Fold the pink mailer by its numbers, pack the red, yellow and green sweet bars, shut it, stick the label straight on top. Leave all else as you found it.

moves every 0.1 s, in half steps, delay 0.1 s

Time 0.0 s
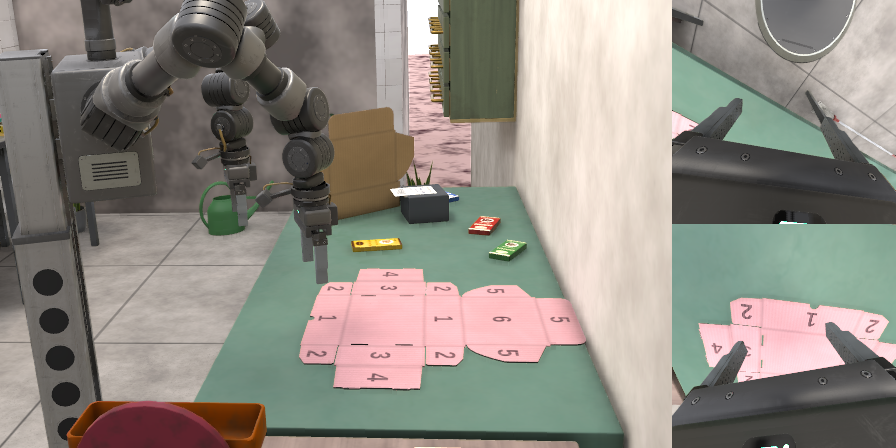C518 R485635596500600500476500597110e451522568 L438637694500600500476500597110e449533743

hold
R500496500 L500496500
R500490500e500490500 L500490500e500490500
R500480500e500480500 L500480500e500480500
R500470500e502468500 L500470500e500470500
R498460500e500460500 L498460500e500460500
R498450502e498452500 L500450500e500452502
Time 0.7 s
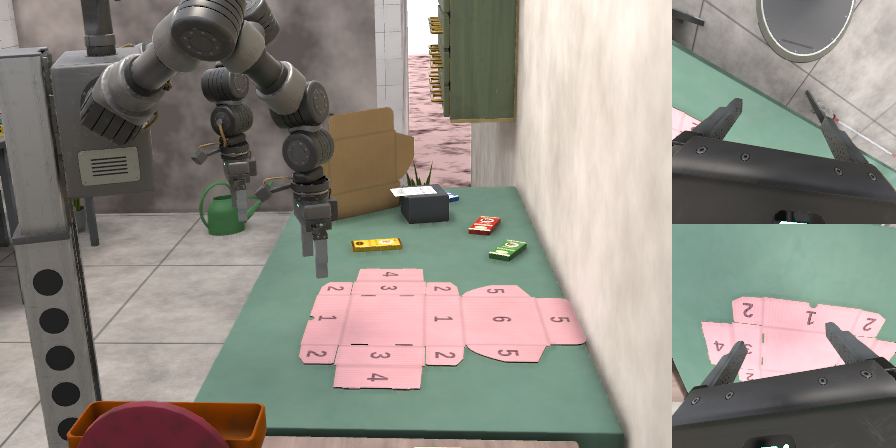C518 R485632596500600500476500597110e450518568 L438634694500600500476500597110e449530743

R498442502e494448500 L500444502e498446504
R500446500e496452500 L500448502e498450502
R500454500e500454500 L498454500e500454500
R500456500e500456500 L498454500e500456500
R500456500e500456500 L500456500e500456500
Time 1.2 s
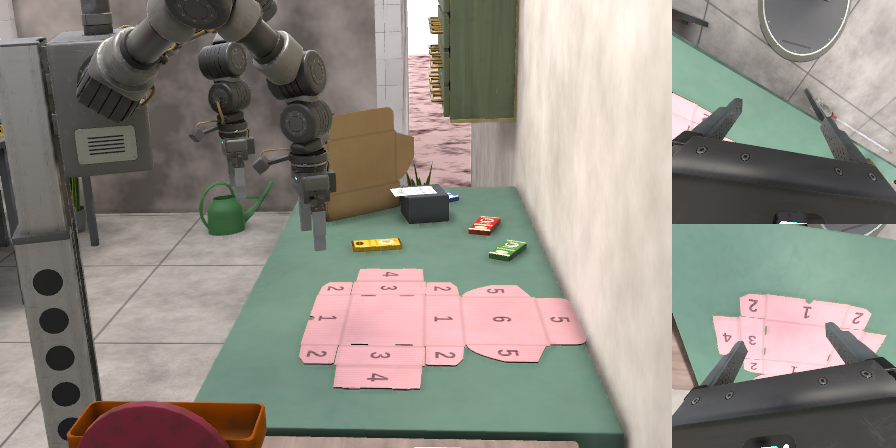C518 R484619596500600500476500597110e450506568 L438621694500600500476500597110e449517744

R500454500e500456500 L500454500e500454500
R500456502e502456500 L500458500e500456498
R500456502e500456500 L500456500e500456500
R500456500e500456500 L500456502e500458500
R500458500e500456500 L500456502e500458500
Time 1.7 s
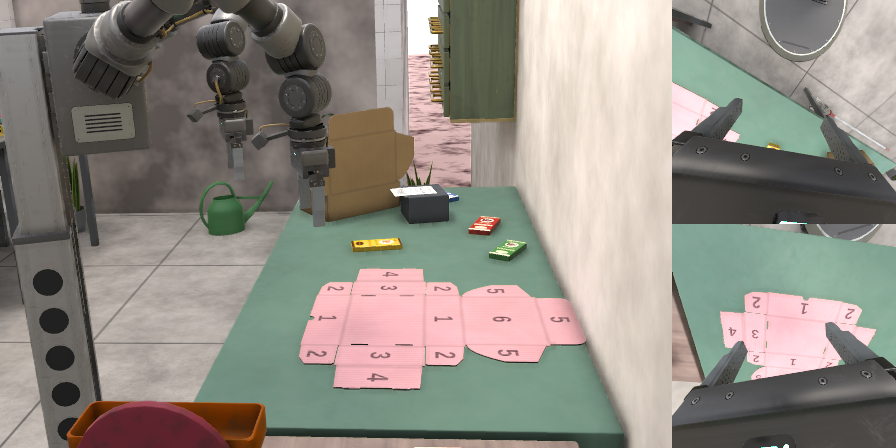C518 R485608596500600500476500597110e450495568 L438610694500600500476500597110e449506744

R500458500e502458500 L498460500e500458500
R498456500e500458500 L498458500e500458500
R498456500e500458500 L500458500e500458500
R498456500e500456500 L500456500e500456500
R500456502e502456500 L500456500e500456500
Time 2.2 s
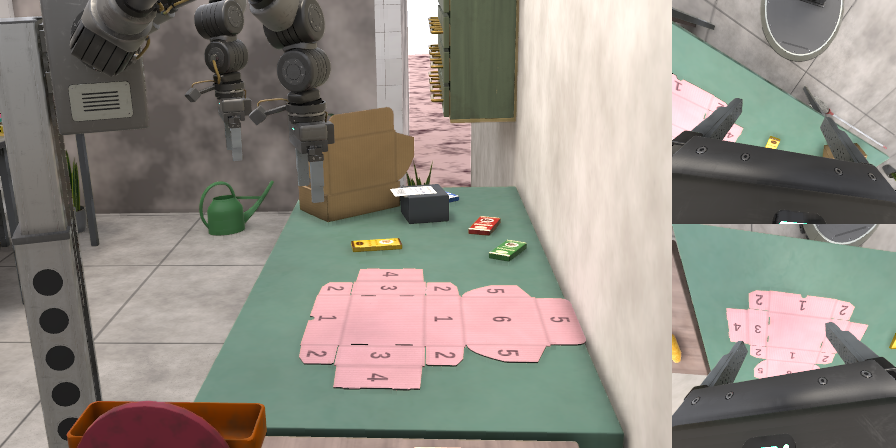C518 R485597596500600500476500597110e450484567 L438599694500600500476500597110e449495744

R500456502e502456500 L500454500e500456500
R500454500e500454500 L500454500e500454500
R500454500e500454500 L500454502e500454500
R500454500e500454500 L500454502e500454500
R500456500e502456500 L500456500e500456500
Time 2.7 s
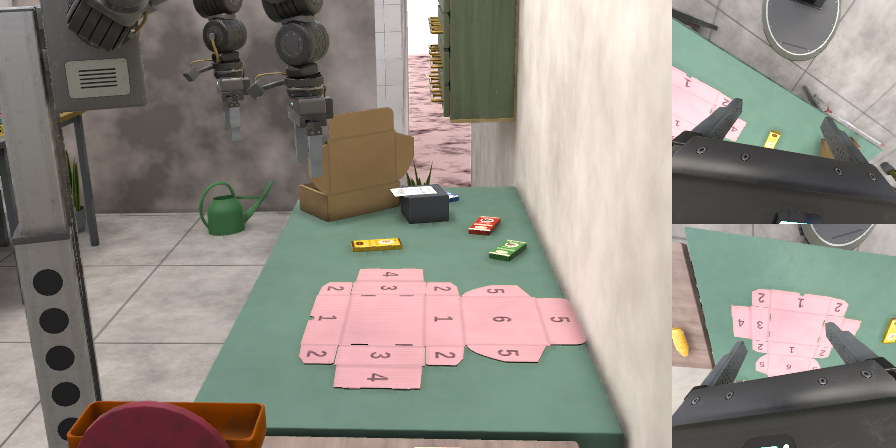C518 R485586596500600500476500597110e450473567 L438588694500600500476500597110e449484744

R500456500e502456500 L500458500e500456498
R500460500e504458500 L498462500e502460498
R500468500e506464500 L498468500e504466498
R498480502e504478500 L500480500e502478498
Re502488500 L502488500
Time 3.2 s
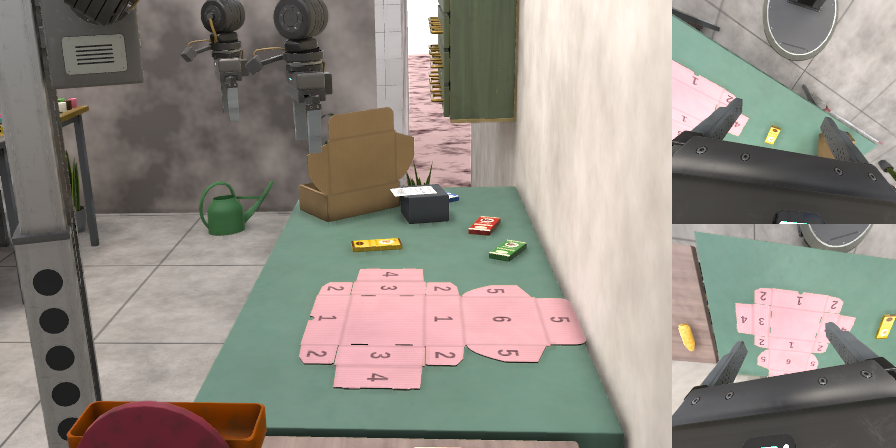C518 R485576596500600500476500597110e450462568 L438578694500600500476500597110e449474743

hold
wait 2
R500498500
hold
hold
L502502498496496498500
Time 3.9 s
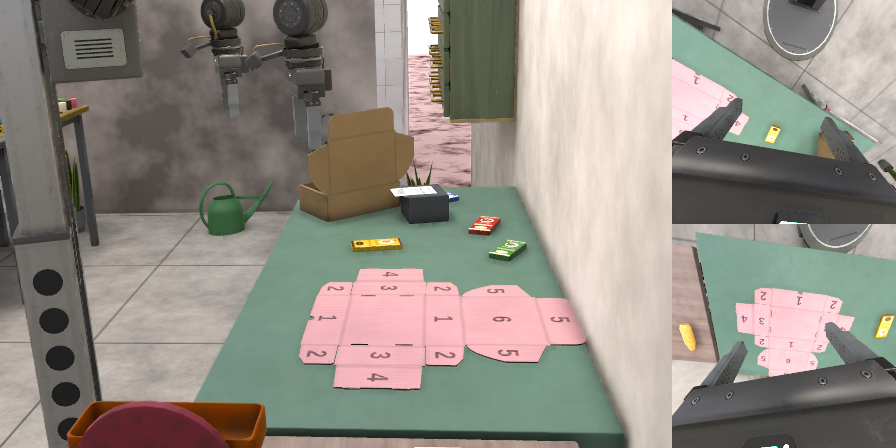C518 R485575596500600500476500597110e451461568 L438577694500600500476500597110e449472743

L505508490492488496500e507520510
R500498500 L509514482486478495500e513536519
L514520473480466493500e519550527
L520522467472456490500e520562535
L522526463467446490500e522578543
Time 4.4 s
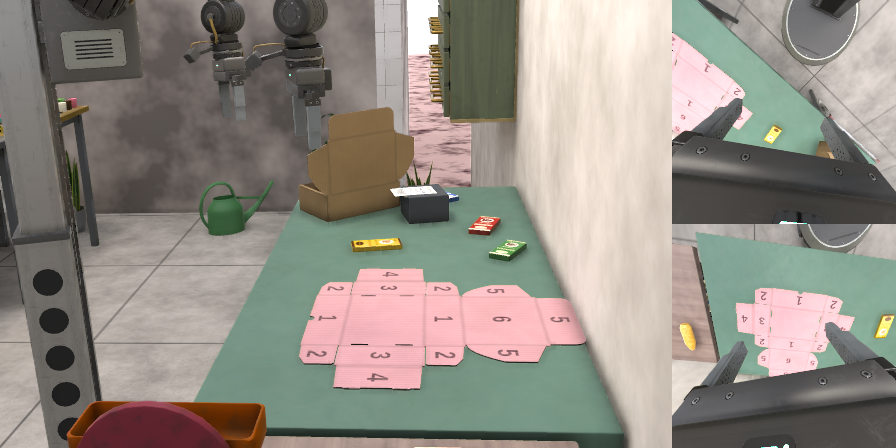C518 R485575596500600500476500597110e451461568 L440580689505599490459511591110e451478747

L528526462460436492500e519594549
L532524464456426494500e513606549
Re500500500 L536524470452420497500e507616552
L537522478446412499500e499626556
L539518490444408501500e489632555
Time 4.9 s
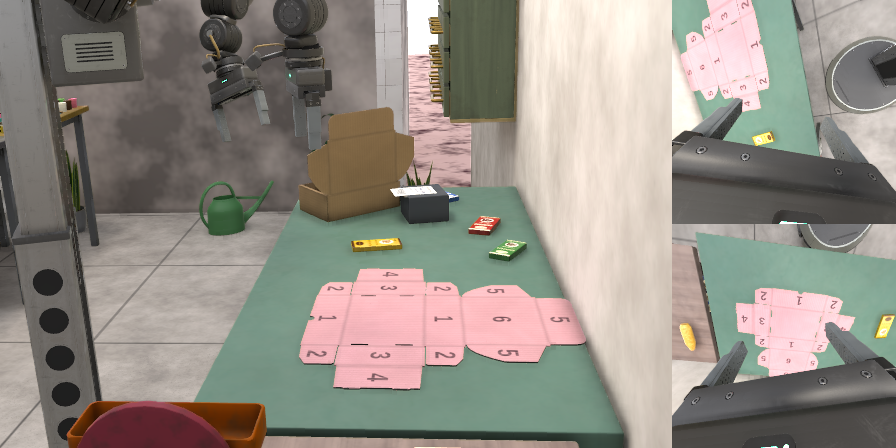C518 R485574596500600500476500597110e450462567 L448586681524590464418539542110e455502758

L536522504442406503500e475642551
L533520518442408505500e463638550
L528520530442410505500e455632546
L522520541444414505500e446624541
L515520551446418503500e440614537
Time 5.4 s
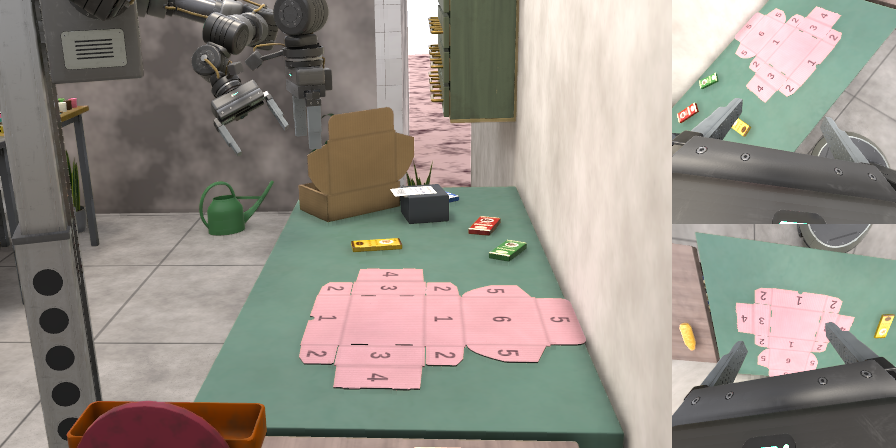C518 R485575596500600500476500597110e451461567 L457591684555570455419533452110e449535771

L507518556452426501500e438602533
L501516556456434500500e438590527
L497514552462444500500e443576521
L495512548468454498500e449560517
L494508538476466497500e459546510
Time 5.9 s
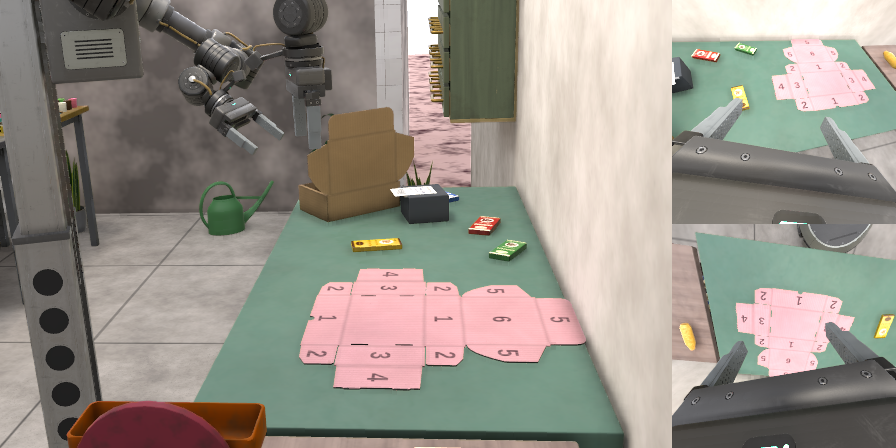C518 R485574596500600500476500597110e451461567 L458595697576557469460504408110e434559779

L494506528484476497500e469532508
L497502514492486498500
hold
hold
hold
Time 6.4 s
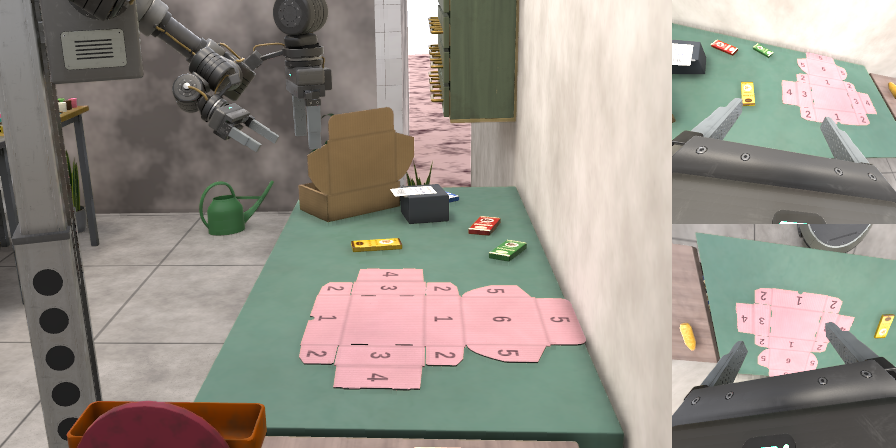C518 R485574596500600500476500597110e451461567 L457596702582553476475495403110e428567780

L502500500496498502500
L506502496486488507500
L513504491467470516500
L521510485445448525500
L529514484424428532500e461544476
L539522488406408537500e452552469
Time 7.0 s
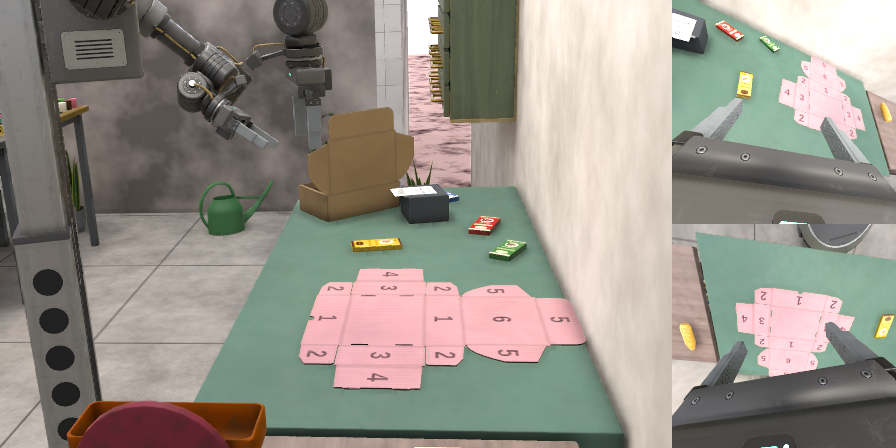C518 R485574596500600500476500597110e451461568 L459597700580556480495473404110e425570779

L542530498395390542500e442558467
L547542513387374544500e434558466
L544558531385360544500e428556464
L537572546389352542500e426554464
L525586561400350538500e422548466
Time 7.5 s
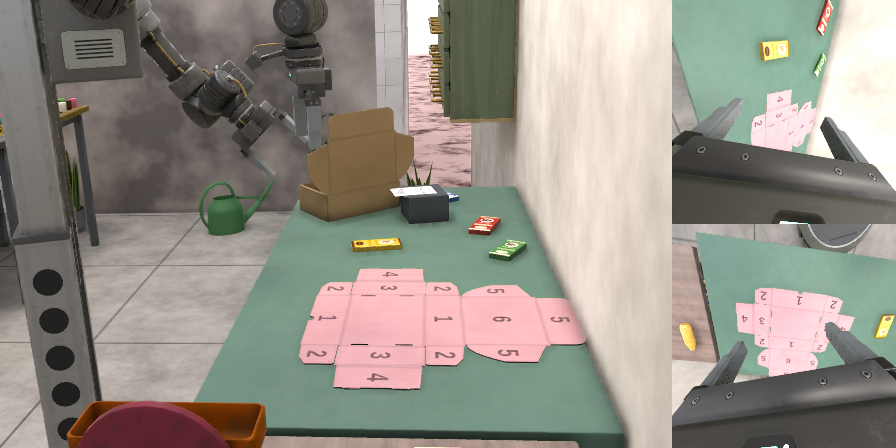C518 R485574596500600500476500597110e451461567 L470607701567574496574433494110e410584770

L510596573412352535500
L494598576428362532500
L482592573446380527500
L474582563461400522500
L477560547475428515500
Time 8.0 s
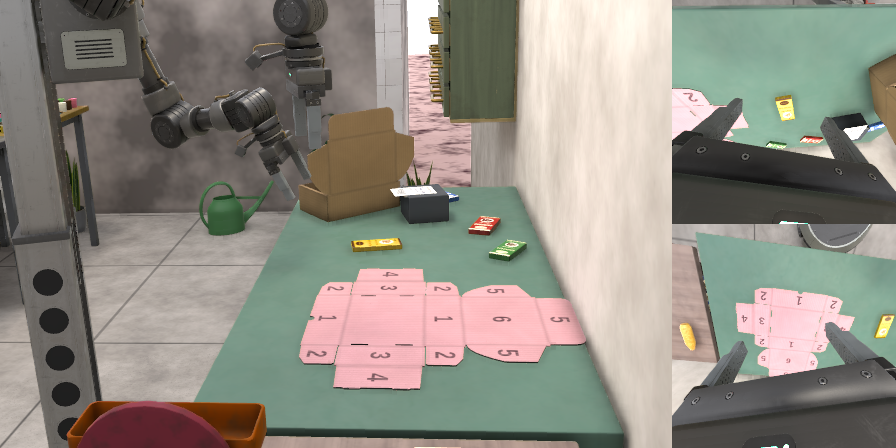C518 R485574596500600500476500597110e451461567 L472630718539592503521488597110e391594762

L484536527485458509500
L493512512494482504500
L498502502
hold
L500500500502502500500
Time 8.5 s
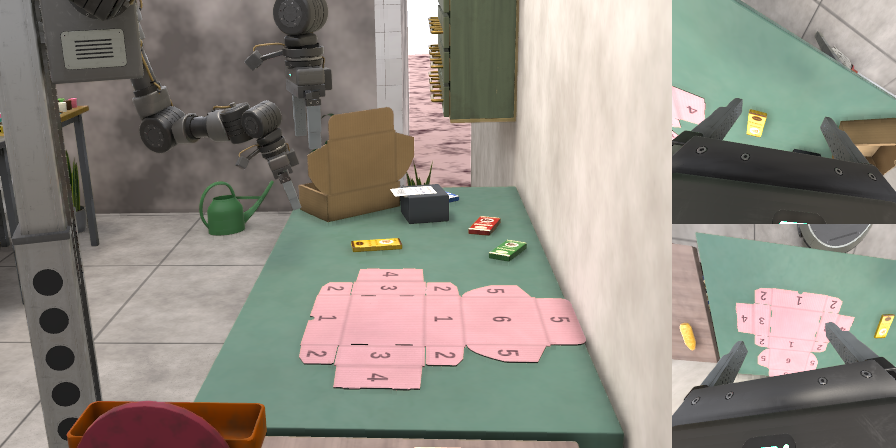C518 R485574596500600500476500597110e451461568 L469638724531595504485501599110e385596761

hold
hold
R498504500502498498500
R496510502504496496500
R494518502508494496500
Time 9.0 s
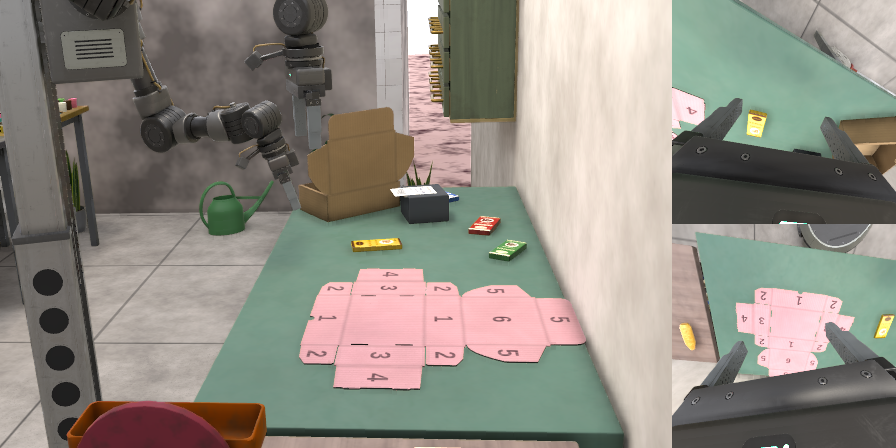C518 R485575596500600500475500597110e450461567 L469638724531595504486500599110e386596761

R492524504512490495500e480538457
R492530504517488491500e469554442
R490536507519486487500e461562438
R487540509519484485500e457572438
R485542515519484481500e450586435
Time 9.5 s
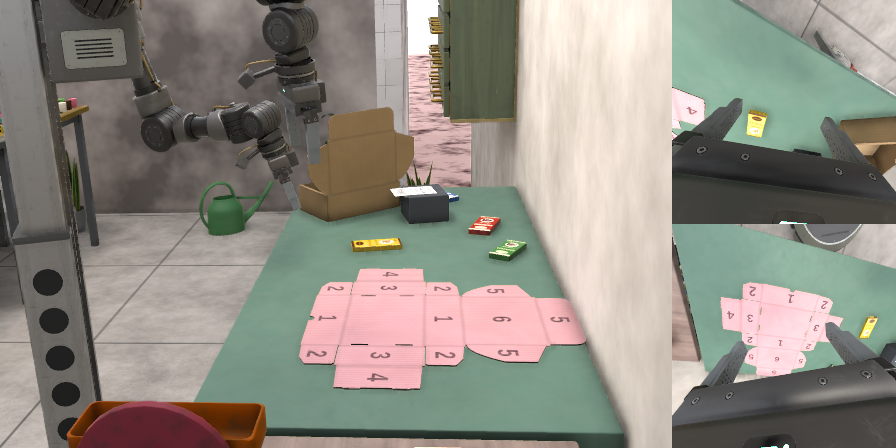C518 R483581597506599512467491594110e445471557 L469638724531595504486500599110e386596761

R485544521519484479500e442596435
R485546525519484477500e435606440
R486544529519486475500e431612448
R486540533518488473500e424616456
R488538535516490473500e422620468
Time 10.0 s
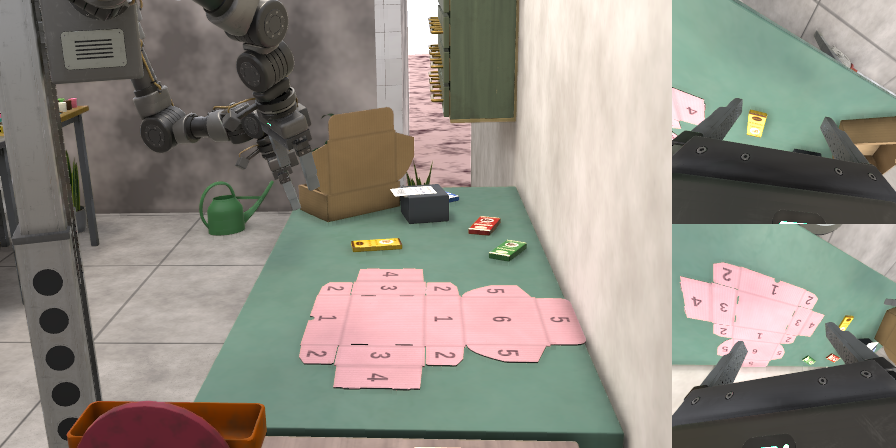C518 R479592603521593529452484586110e430495542 L469638724531595504486500599110e386596761

R488536537514490473500e421622478
R488532541512494473500e420622490
R488528537507496474500e424612500
R490522537505498476500e429608510
R492518536505498478500e433598516
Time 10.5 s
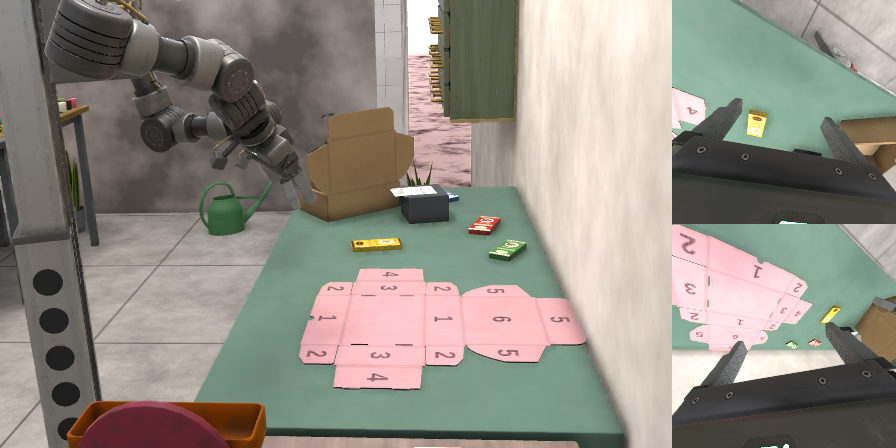C518 R476601612539583541442487581110e411524537 L469638724531595504486500599110e386596761

R492516532503500480500e439588521
R492514528501500484500e447574521
R495510524501502486500e457560524
R497506520501502490500e465548520
R497504514500502494500
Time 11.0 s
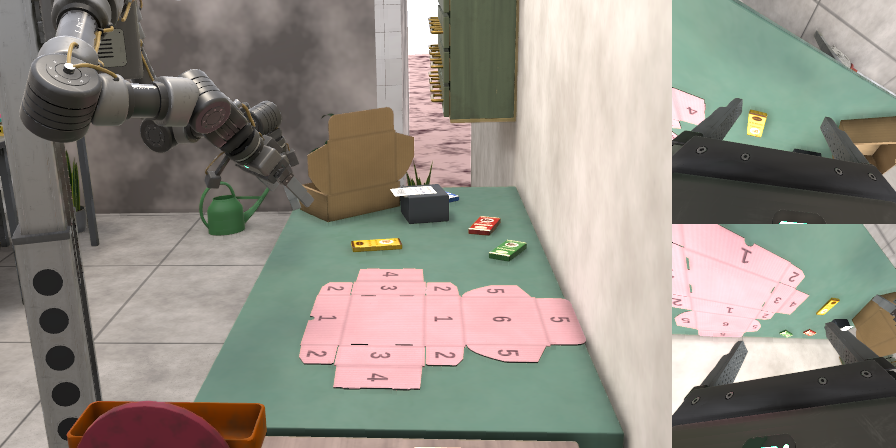C518 R475605619551574543441495580110e397545542 L469638724531595504486500599110e386596761

R498502508500500496500
hold
hold
R500500500
hold
hold
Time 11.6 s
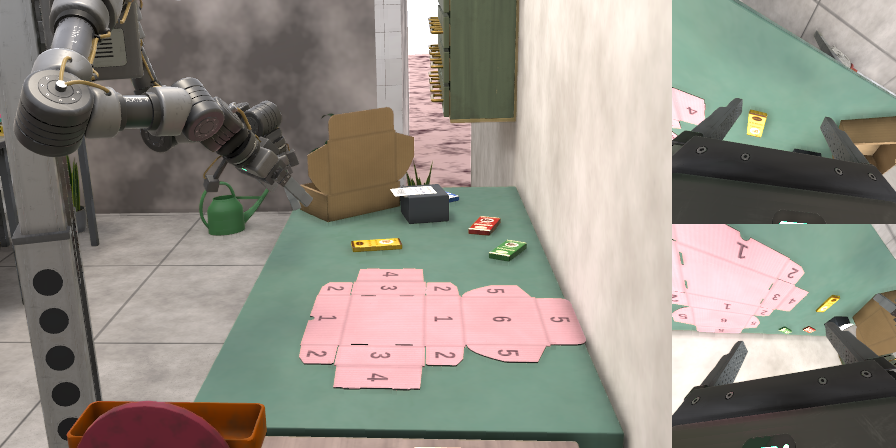C518 R474605621554573543441497581110e394549544 L469638724531595504486500599110e386596761

R498502502
R494512502496500500500
R482534501488498501500
R466558504480496503500e476548529
R447582513472492506500e468568542
R428598528463486508500e463582558
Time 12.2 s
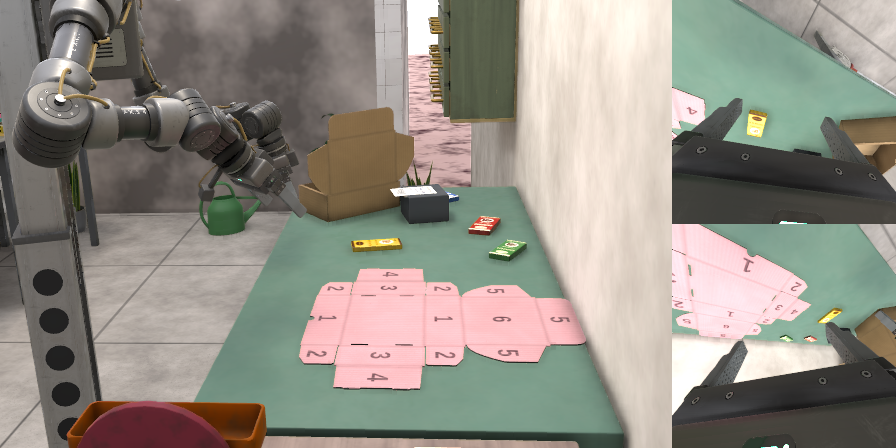C518 R470613622552577537439503579110e392554547 L469638724531595504486500599110e386596761

R409604547457476512500e462590574
R396600568455466516500e463596590
R387590590453454517500e466596604
R386570606455446516500e472588613
R387548616459438516500e475582621
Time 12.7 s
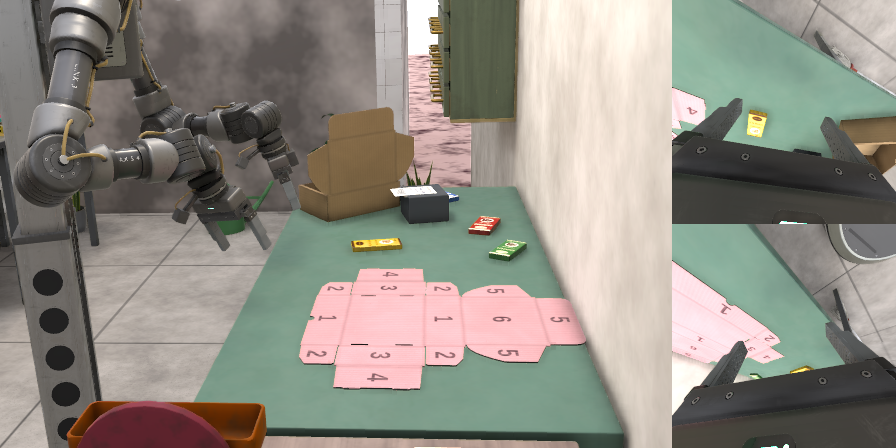C518 R446637637536592517419521555110e382576566 L469638724531595504486500599110e386596761

R399526619463436514500e483572623
R420506608469438508500e488556615
R432496598474442507500e486546607
R450488577480452505500e485532589
R465486558486464503500e488520565
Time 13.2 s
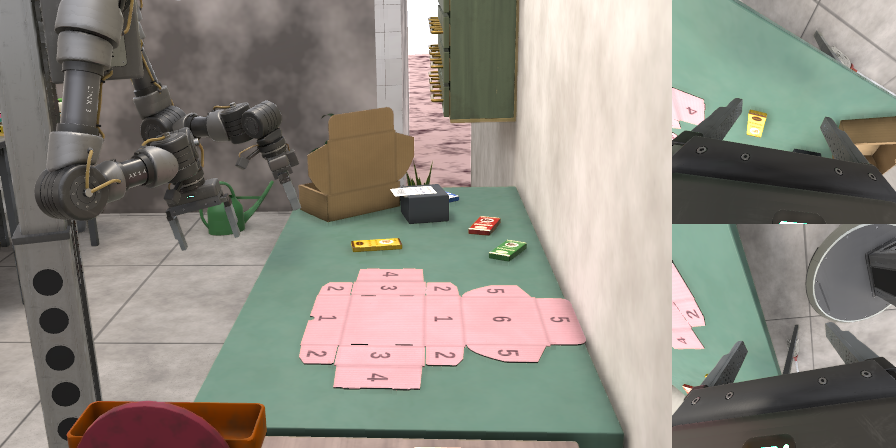C518 R425641664522597505402522500110e378592595 L469638724531595504486500599110e386596761

R480490533492478502500e494510538
Re497504516
hold
hold
R500498500
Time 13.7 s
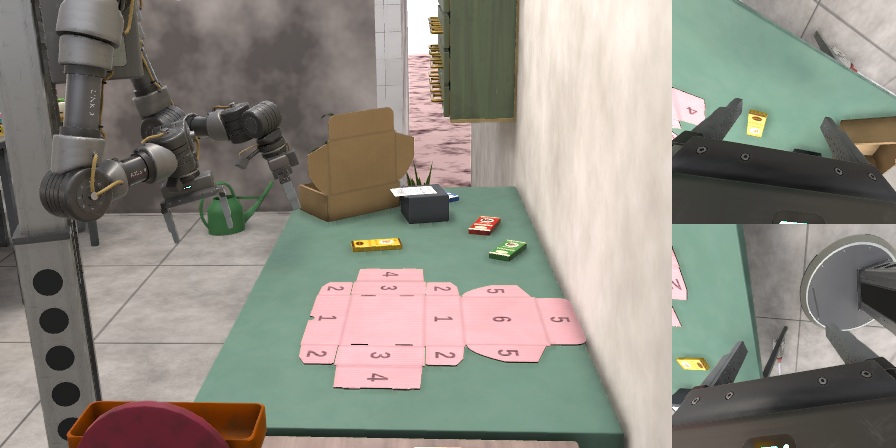C518 R421639670520598503403520486110e377595604 L469638724531595504486500599110e386596761

hold
B499500495
B498500487
B496500476
B495500466
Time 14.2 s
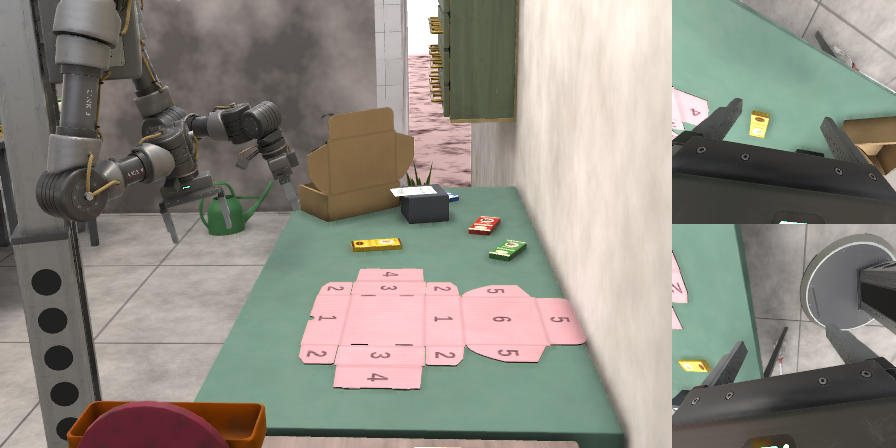C518 R420639669520598502403520489110e375595604 L469638722531595504489500599110e386596760

R498500498 B493500456
L500498498 B491500448
L500500498 B490501441
B489501434
L500500498 B488501427
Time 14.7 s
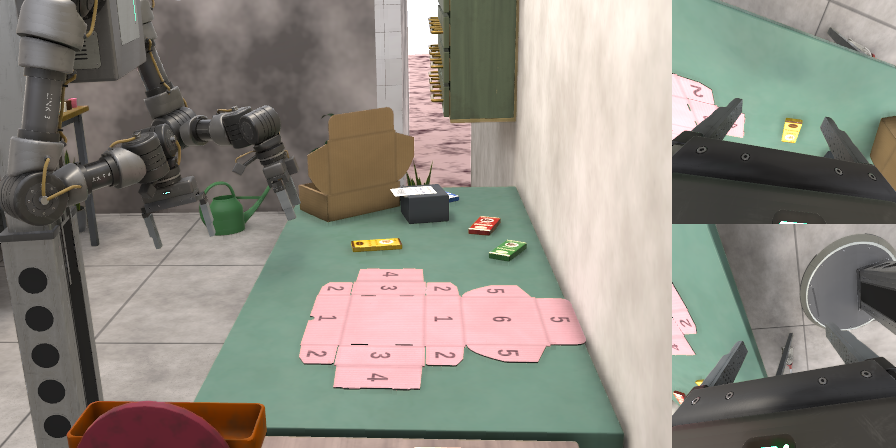C518 R412639658520598499402520506110e358595602 L469638701531595498506500600110e394596754

R500500498 B487501422
B487501419
B486501416
B486501414
B486501414
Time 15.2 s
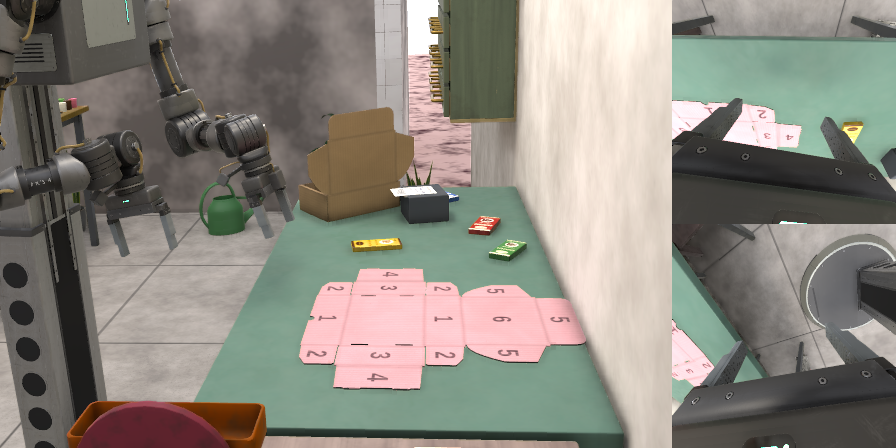C518 R395639643519598493408520533110e328595604 L462638668529595490534500594110e405596741

B486501414
B486501417
B487501419
B487501424
B488501430
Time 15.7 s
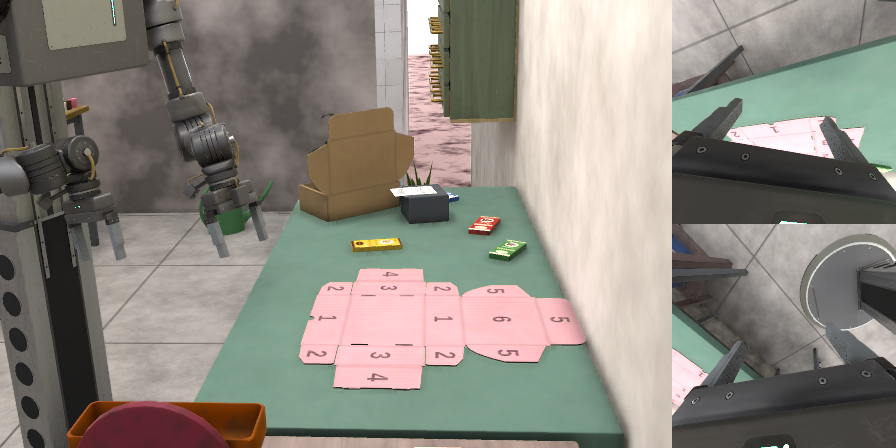C518 R373639634516598488422520559110e298595617 L445638638525595482560500580110e412596724

B490501438
B491501444
B492501452
R502500500 L500500502 B494501463
B495500472
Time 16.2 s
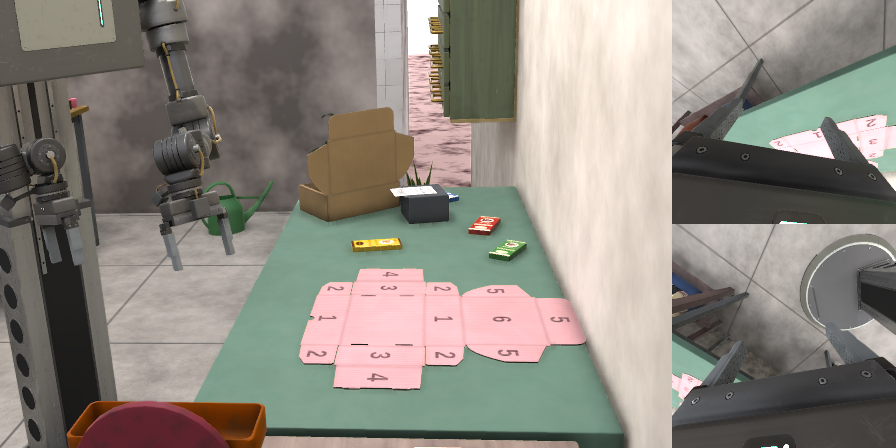C518 R357639631514598485435520574110e278595631 L428638621520595477575500566110e414596711

L502500502 B497500481
B499500491
R502500500 B504500497
L502502500 B512500500
B523500500
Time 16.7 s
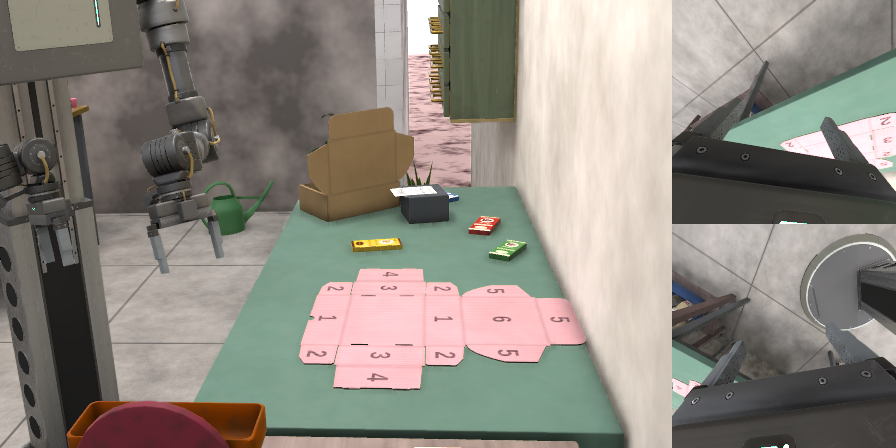C518 R354639631513598484439521576110e274595636 L425638618519595476578500562110e414596708

B534500500
B544500500
R504502496 B552500499
B559500499
B566500500
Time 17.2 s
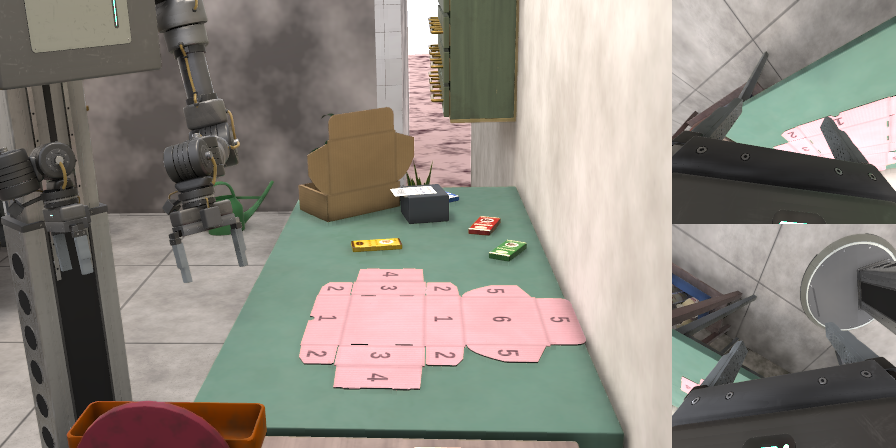C518 R369639616513598484439521576110e287595623 L440638603519595476578500562110e427596695

B568500500
B571500500
B572500500
B572500500
B568500500
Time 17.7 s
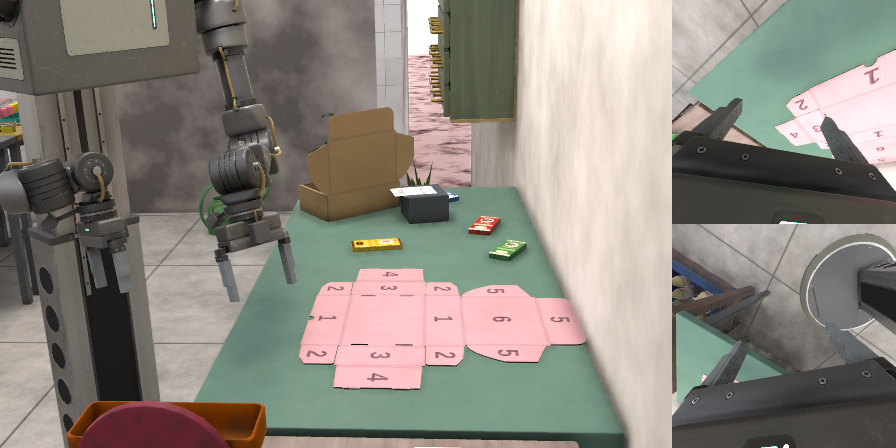C518 R394639590513598484439520576110e312595598 L465638577519595476578500562110e452596670

B564500501
B557500501
B549500500
B541500500
B532500500
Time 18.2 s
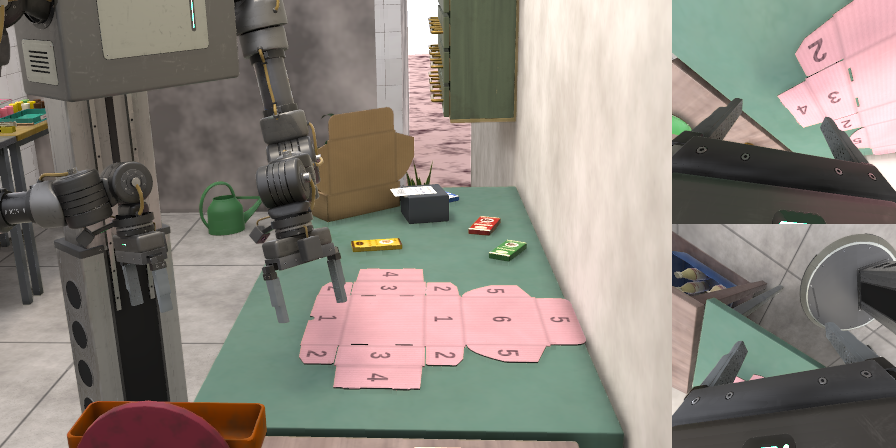C518 R416639569513598484439520576110e334595575 L487638556519595476578500562110e474596648

B521500500
B509500500
B503500505
B502500515
B503500527
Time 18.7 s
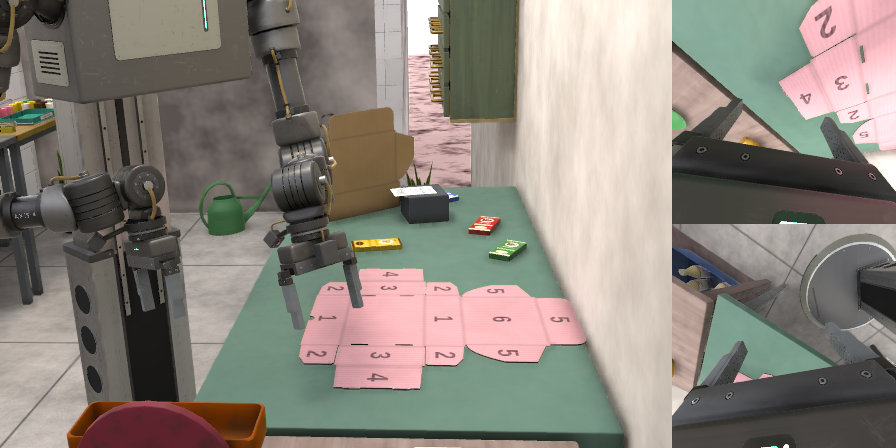C518 R421639564513598484438520576110e341595568 L492638551519595476578500563110e480596641

R504500498 B505500539
L506502498 B507501549
L504500502 B508501558
B509501566
B509501572
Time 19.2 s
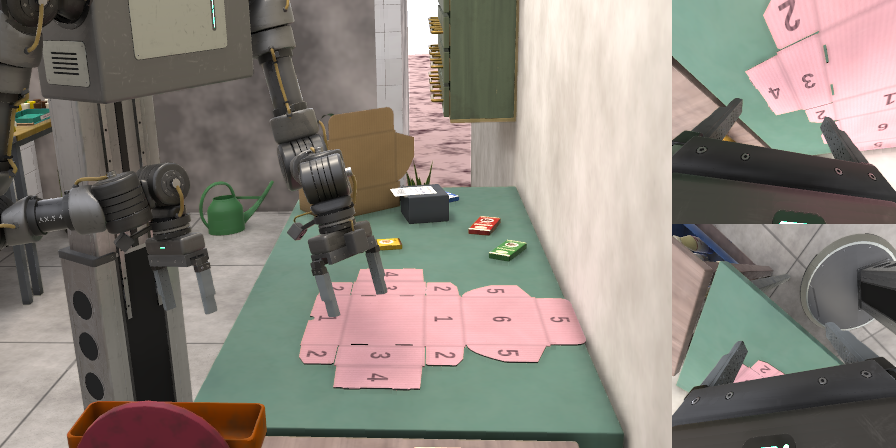C518 R434639565515598487427520565110e353595558 L506638565523595480566500575110e480596650

B510501577
R502500500 L502500500500498500500 B511501580
B512501583
B511501582
B510501580
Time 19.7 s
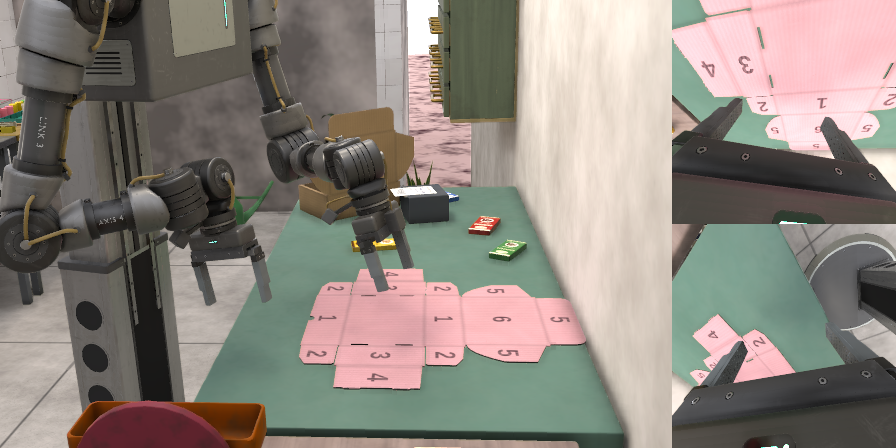C518 R454639573519598491411520541110e378595543 L523638593528595487542500591110e474596667

B510501577
B510501570
B509501563
B507501553
L500500498 B506501544
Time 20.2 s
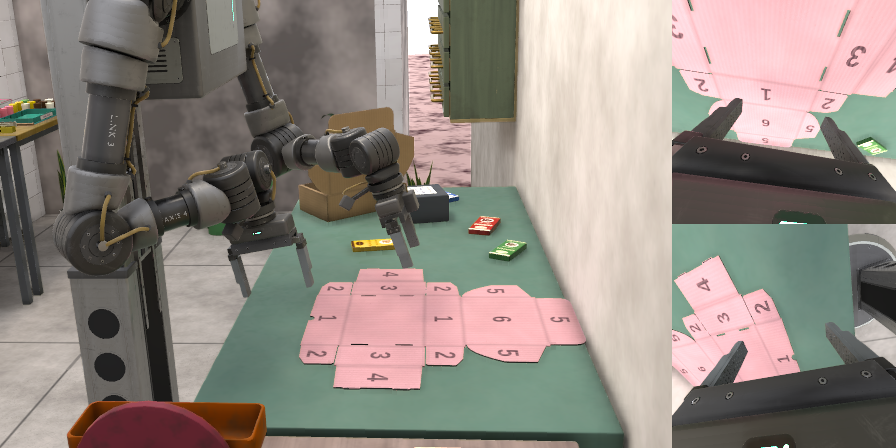C518 R470639585520598496404520518110e404595536 L532638621530595495517500598110e465596681

B504501534
B503501522
B501501510
R498500498 L500500496500502500500
hold
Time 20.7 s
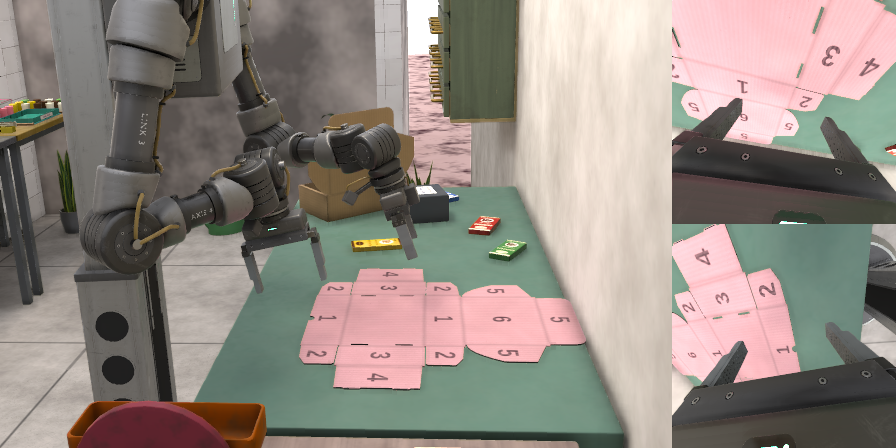C518 R474639589520598498403520509110e416595535 L533638631531595497509500600110e460596686

hold
L498500502
hold
hold
hold
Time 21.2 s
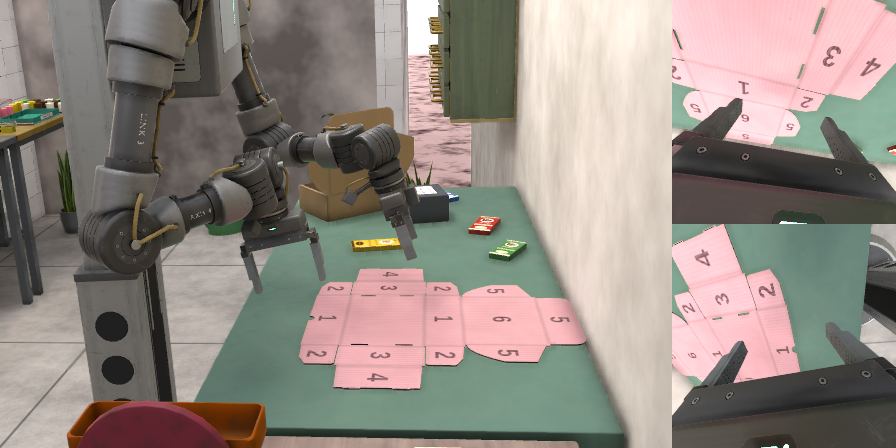C518 R474639589520598498403520509110e415595535 L533638631531595497510500600110e460596686

R496510502500502502460 L494512498500500502500 B500500500
R494524508502502506460 L488528493500500504500
R491538512501504510460 L481552489502500508500
R489546515501506512464 L473572482501502510500
R487550515501508512500 L467588480501502514500
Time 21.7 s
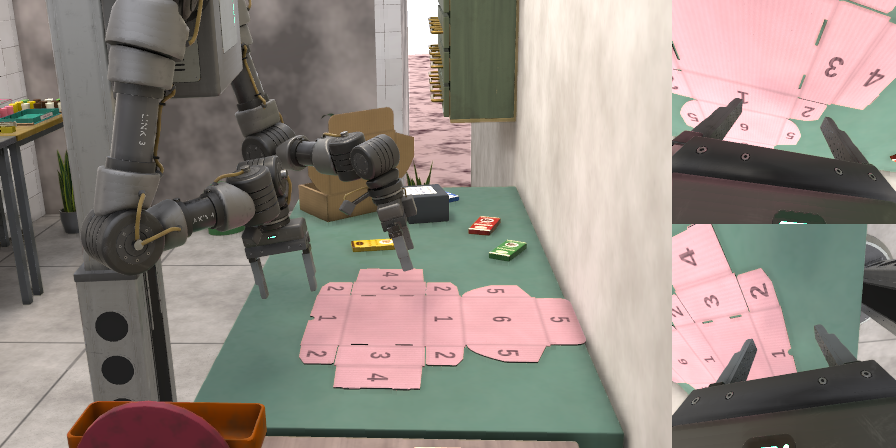C518 R473644591516599498402516511074e416596536 L530645629527596498510500600110e460596685

R485550515501506512500 L465588480501500514500
R485550515503506512500 L471574482501500512500
R485552515503506512500 L477558487500500508500
R485552515503506512500 L486538493
R487550515501506512500 L494524498500500502500
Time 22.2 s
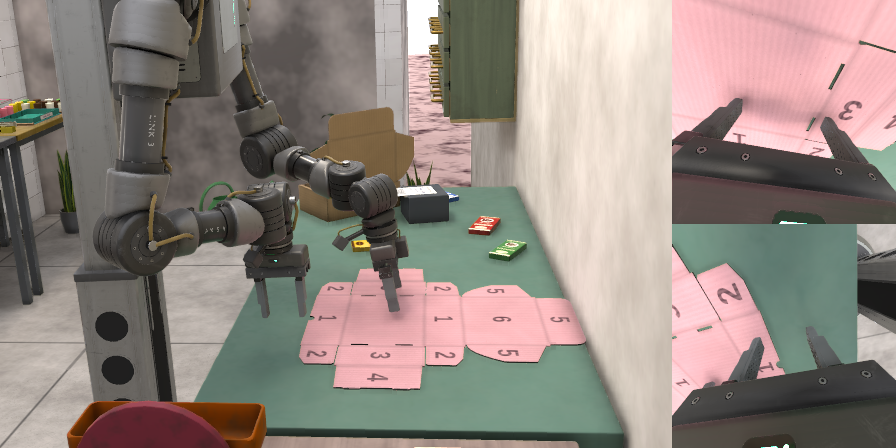C518 R469657595505600499402505517060e420597537 L523664625518598498510500599110e459596680

R489542513501506510500 L500514500
R491532512502504508500 L500510502
R496518506 L500510502
hold
hold
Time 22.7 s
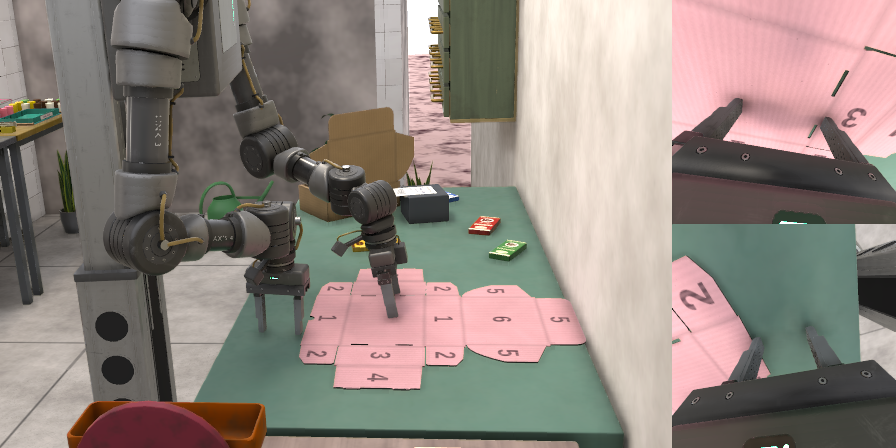C518 R467665597499600500402499520060e424597539 L523666625517598498510500599110e459596680

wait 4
R502498502
hold
R502500500
hold
hold
R502504500 L500512502
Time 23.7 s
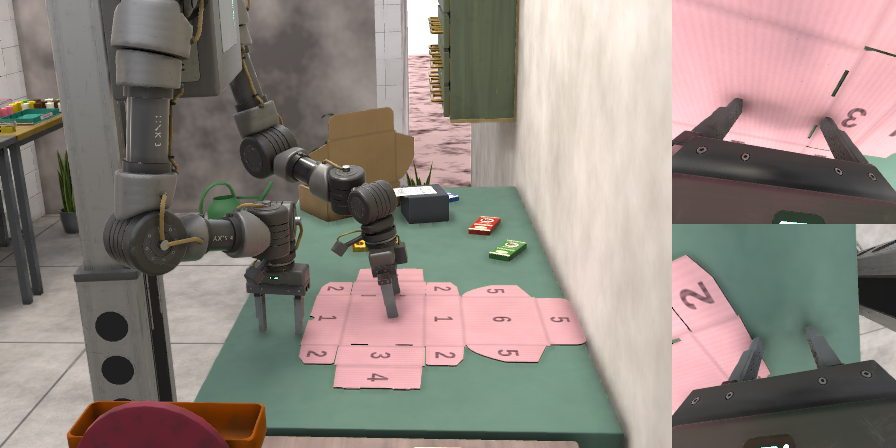C518 R467665597499600501402499520060e424597539 L523666625517598498510500599110e459596680

R504508498 L500514502
R508508498 L500518504
R512506499 L498522504
R514502499 L498526506
R516500499 L498528506
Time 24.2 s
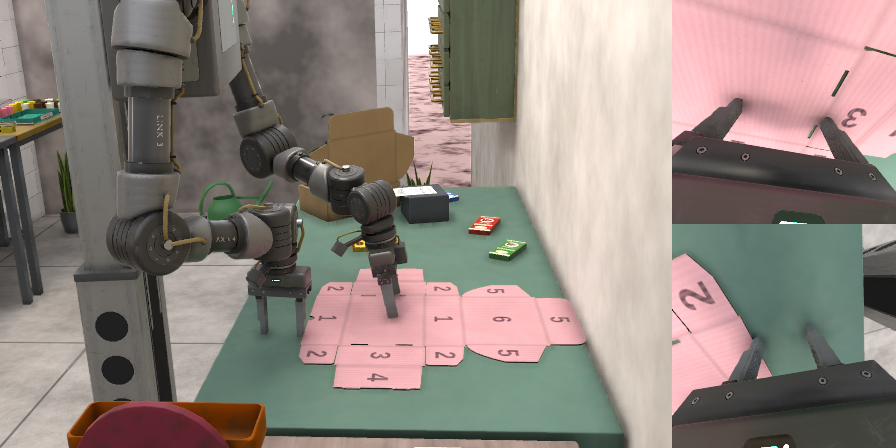C518 R468666597499600500402499520060e425598539 L523666625518598498510500599110e460596680

hold
R514502499500502500500
hold
hold
R512502499
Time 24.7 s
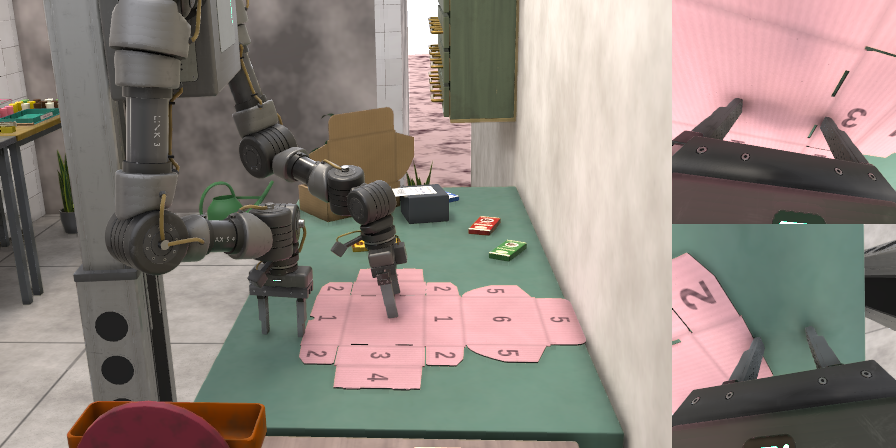C518 R468666597498600501402498520059e425598540 L523666625518598498510500599110e460596680

R510502501
R510500501510502497500
R510498499522500495500
R512496499538498492500e483486441
R514490497547494491500e486480425
R514486493535484490500
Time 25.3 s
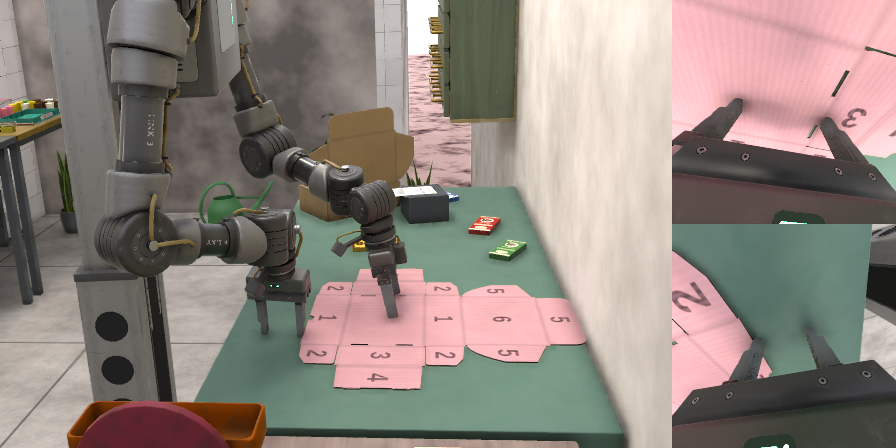C518 R468666597501598518402498519059e422596535 L523666625518598498510500599110e460596680

R517480489515478489500
R522478493501484482500
R526474495497494476500
R532466496497500476500
R540462496499502482500
